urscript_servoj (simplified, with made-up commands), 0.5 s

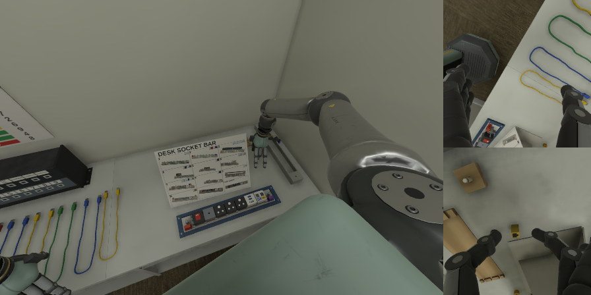R joints 72 50 -112 52 -52 18 -58, 542 -499 81, 1 12 -99, -92 39 4, 44, tips 0 -32 145, 23 102 129, 0 29 147, -23 97 134. L joints 99 71 -124 117 -66 -8 -32, 401 382 211, -1 -1 -100, 96 26 -1, 126, tips 0 76 145, 23 -74 147, 0 -74 147, -23 -74 147. Torso joints 918. Base. Head -30 50. Camera 122 -39 840, 56 -32 -77, -50 -87 0
right: servoj([1.2582, 0.8744, -1.9574, 0.9152, -0.9115, 0.3171, -1.0174])
right: rq_move(167)
right: set_thumb([0.000, -0.032, 0.145])
right: set_index([0.023, 0.102, 0.129])
right: set_middle([0.000, 0.029, 0.147])
right: set_ring([-0.023, 0.097, 0.134])
left: servoj([1.7358, 1.2434, -2.1609, 2.0379, -1.1519, -0.1330, -0.5552])
left: rq_move(0)
left: set_thumb([0.000, 0.076, 0.145])
left: set_index([0.023, -0.074, 0.147])
left: set_middle([0.000, -0.074, 0.147])
left: set_ring([-0.023, -0.074, 0.147])
set_torso([0.918])
set_base([0.000, 0.000, 0.0000])
set_head([-0.5239, 0.8710])

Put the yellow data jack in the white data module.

right: servoj([1.2171, 0.8545, -1.9329, 0.8745, -0.8770, 0.3344, -0.9788])
right: set_index([0.023, 0.103, 0.130])
right: set_middle([0.000, 0.029, 0.146])
right: set_ring([-0.023, 0.099, 0.132])
set_base([0.000, 0.000, 0.0002])
